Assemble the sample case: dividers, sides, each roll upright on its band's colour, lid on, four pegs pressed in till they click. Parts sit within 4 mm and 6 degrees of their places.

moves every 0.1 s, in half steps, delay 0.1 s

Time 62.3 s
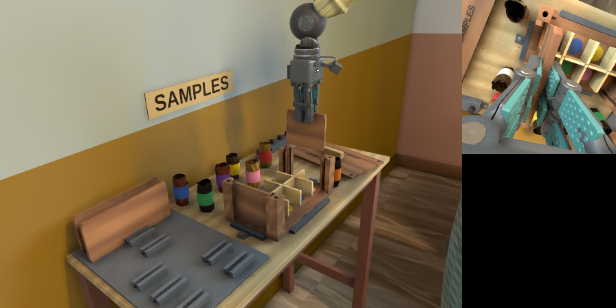C524 R547577479500600499437499423008e640449446

R500508500503502500500
hold
hold
R497510500
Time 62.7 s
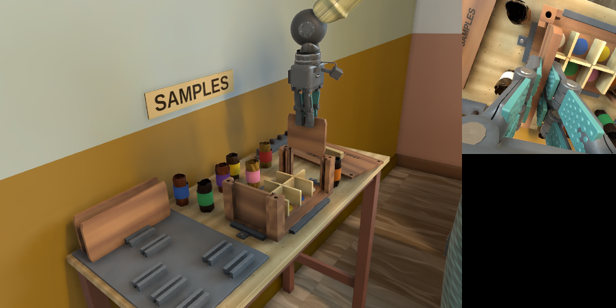C524 R547579479500600500435500424008e638449446

R497520500501500498500
R498524499
R498524499
R500534500
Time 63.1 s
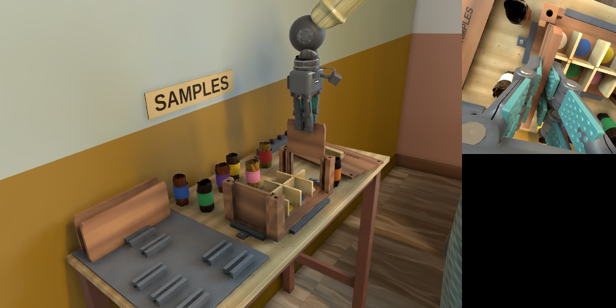C524 R547584479501600500435501424008e634450447

R500546500
R498558499
R500566497e460520525
R500564497e462520523
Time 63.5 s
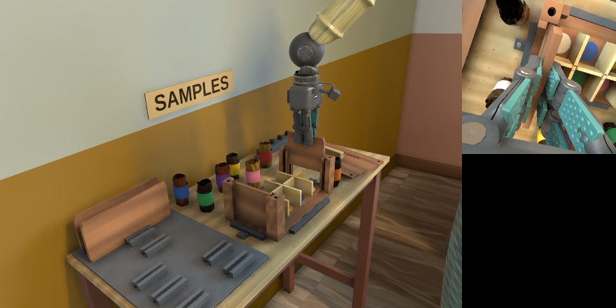C524 R547596479501600500435501424008e627453451

R500556500e465518519
R500540500e473514512
R501524498e484508508
R501512498e492504504
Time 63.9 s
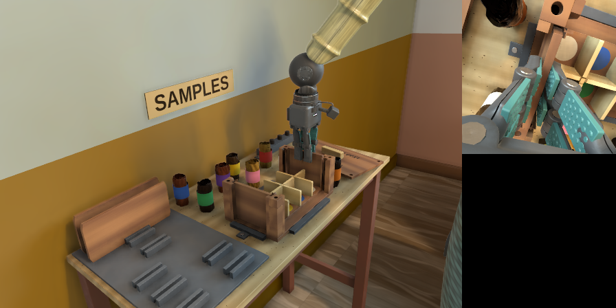C524 R547605479501600500435501424008e622456454

hold
hold
hold
R500500500
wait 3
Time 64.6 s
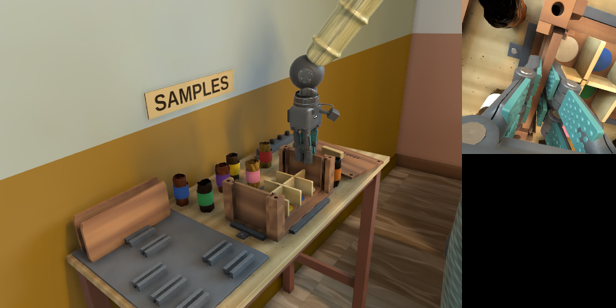C524 R547605479501600500435501424008e621456454

R500500500500500500540
R500500500500500500540
R498500499500500500540
R498500499500500500525
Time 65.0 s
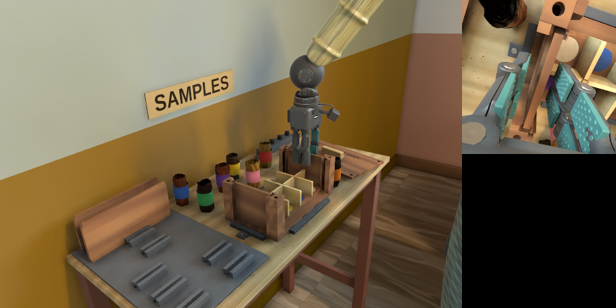C524 R547606479500600500435500424044e621456454

hold
hold
R500490500
R500470500
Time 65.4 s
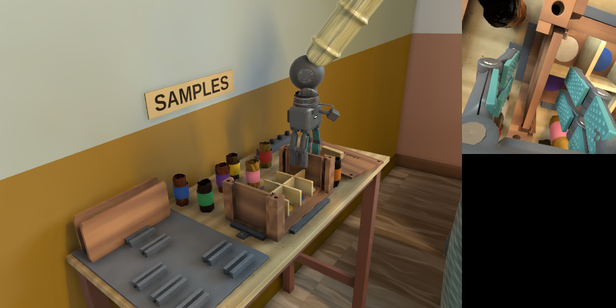C524 R547605479500600500435500424056e621456454

R491454495500494500500
R470450487500482500500
R448456480500472500500
R430470473500466500500
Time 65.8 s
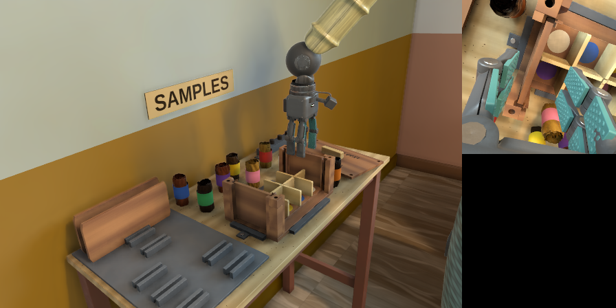C524 R543596478500600500442500419056e625454452

R420484469500464500500e464518517
R416490468500462500500
R416494468500462500500
R417494466500464500500
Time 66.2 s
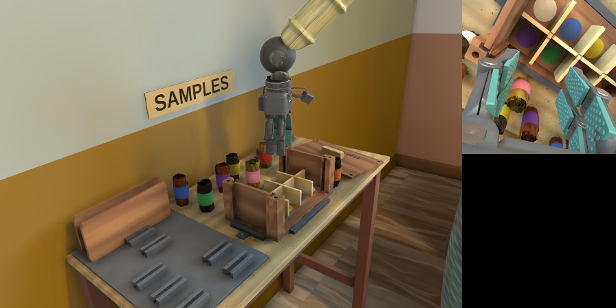C524 R524592470501600501469501405056e615458455

R416494465499464502500
R417494466499462502500
R418494469499462502500e451530515
R416494468500464500500e449532514
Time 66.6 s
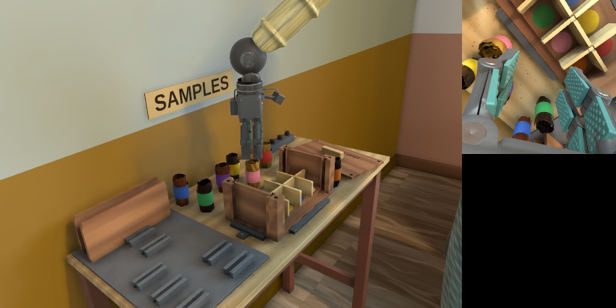C524 R508591464501600500493500400056e606462456

R416494465499464502500
R417494466499462502500
R419494468500462500500
R416494468502464501500
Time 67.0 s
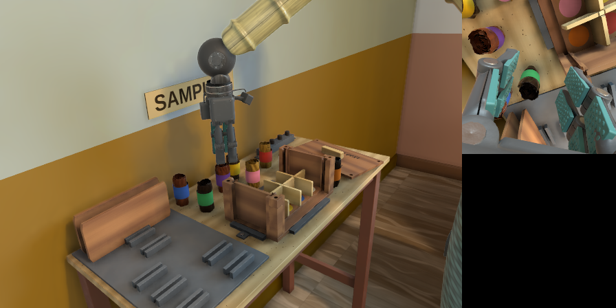C524 R490590457501600500521500402056e594469458

R416494468500464503500
R417494466499462502500
R417494466499462502500e442542500
R417494466500464500500e441542497
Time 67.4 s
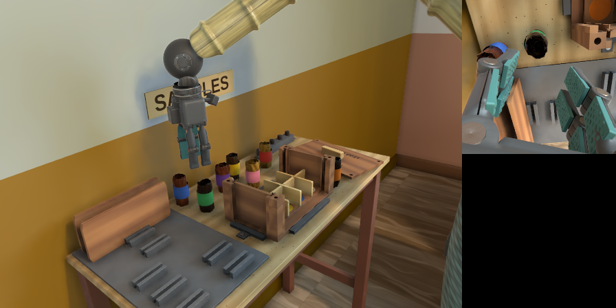C524 R472588450501600500548500412056e581476457

R418494469502464501500
R417494466500464503500
R423494468499466502500
R436496475499470502500
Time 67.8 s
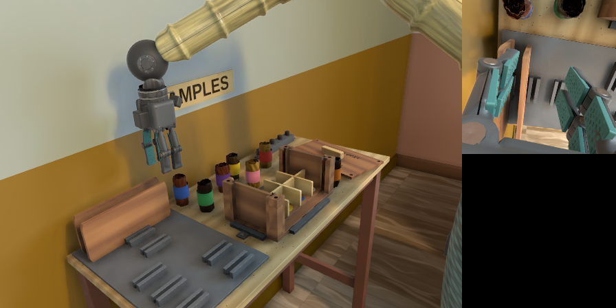C524 R453587442501600500571499430056e565487454

R455498483502478501500
R479498491502490501500
R495498496
hold
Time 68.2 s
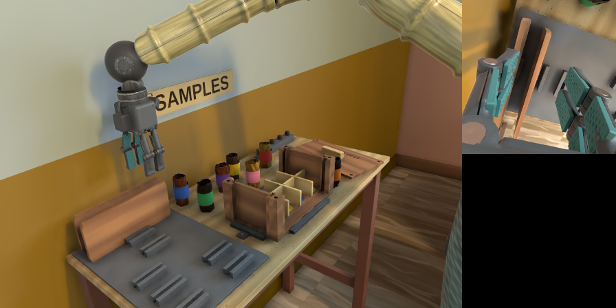C524 R446587440500600500578500437056e560490452

hold
hold
hold
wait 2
R490508487500500500474
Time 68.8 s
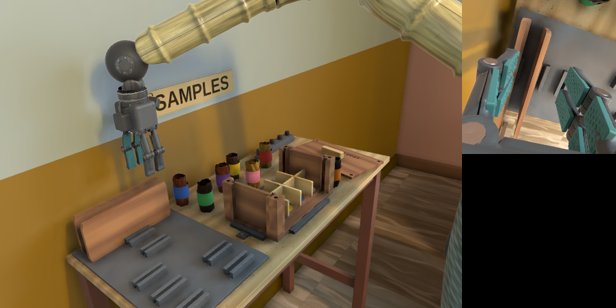C524 R447587440500600500578500437056e560490452

R479520471
R464536455e460530479
R458548447
R464558455
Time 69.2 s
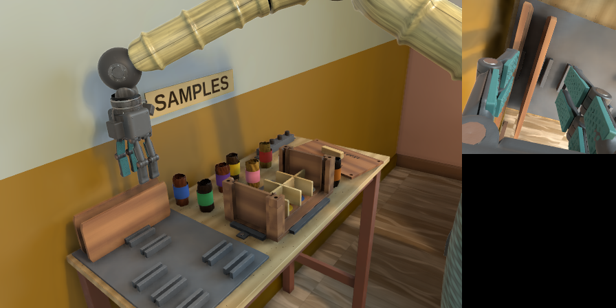C524 R441592433500600500578500437056e552496447

R476562466
R485554481
R493544492
R498524499
